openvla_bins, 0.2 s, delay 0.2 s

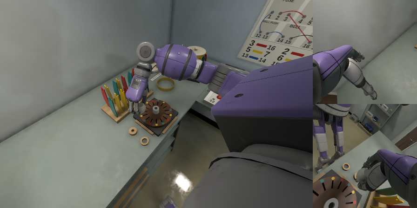R -70 16 522, -1 65 76, -48 66 -57, 35, tips 15 21 124, 24 71 126, 6 70 125, -10 42 56. L -460 60 136, 0 65 76, 65 58 -49, 96, tips 15 12 123, 21 -106 124, 4 -106 125, -13 -107 122. Base. Head -41 49. Camera 554, 0 -65 -76

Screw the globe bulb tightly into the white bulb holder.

140 120 135 128 97 92 54 128 128 128 128 128 128 128 128 128 128 128 128 128 128 128 128 128 128 255 128 128 128 128 128 128 128 128 128 128 128 128 128 128 128 128 128
